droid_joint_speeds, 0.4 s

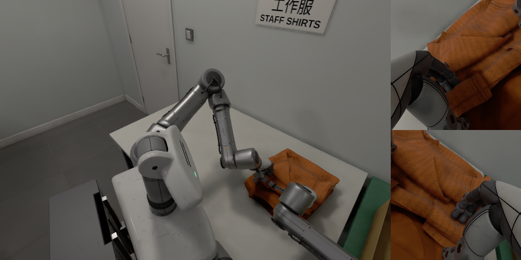R joints 66 56 -73 141 35 -91 95, 548 -118 64, 8 1 -100, 100 5 8, 51, tips 13 17 134, 24 84 135, 6 85 135, -12 85 131. L joints 108 45 -117 138 42 -74 134, 538 53 58, 8 1 -100, -99 -6 -8, 52, tips 13 -17 134, 25 -85 136, 6 -85 135, -11 -85 131. Torso joints 587. Base. Camera -4 -257 792, 40 67 -63, 85 -53 -2

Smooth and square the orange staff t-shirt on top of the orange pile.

[0.00, 0.00, 0.00, -0.01, 0.00, 0.00, 0.00, 0.63, 0.002, 0.011, 0.000, 0.000, -0.015, 0.000, 0.000, -0.014, 0.000, 0.000, -0.014, 0.000, 0.00, 0.01, 0.01, -0.02, 0.02, 0.03, -0.03, 0.62, 0.002, -0.009, 0.000, 0.000, 0.017, 0.000, 0.000, 0.014, 0.000, 0.000, 0.015, 0.000, 0.000, 0.000, 0.000, 0.000]
